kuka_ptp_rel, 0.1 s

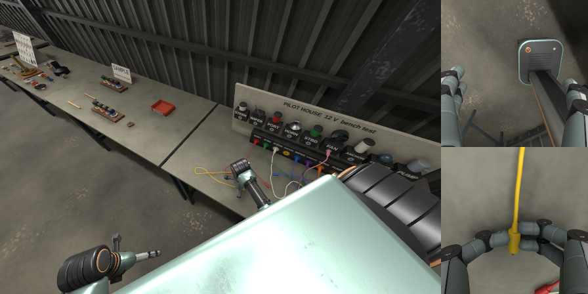R joints -11 1 99 -4 -92 38, 340 -264 1, -7 -9 -99, 79 -61 0, 7, tips 0 -13 128, 12 11 129, -12 11 129. L joints -33 7 139 7 -105 91, 232 247 131, 0 -1 -100, -9 -100 1, 126, tips 0 75 145, 12 -74 147, -12 -74 147. Torso joints 906. Base. Head -26 53. Camera 118 -32 799, 54 -26 -80, -44 -90 0

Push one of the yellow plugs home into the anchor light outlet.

R: PTP_REL {A1 -0.13, A2 0.12, A3 1.26, A4 0.11, A5 -1.12, A6 -0.06}
R: GRIP(0.0)
